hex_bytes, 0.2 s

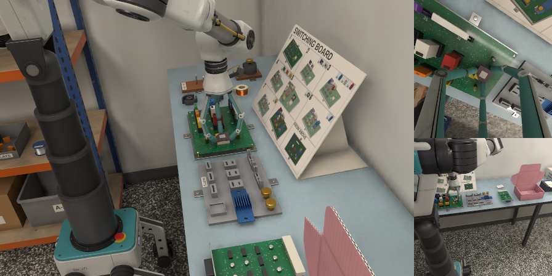R -10 593 950, 0 100 -1, 13 -1 -99, 38, tips 0 -22 199, 23 13 199, -23 13 199. Base. Camera 616, -5 53 84, 100 9 0

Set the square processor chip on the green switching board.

7FB7FD805800800800C9D8007BF80D88284081B77383581B800800800
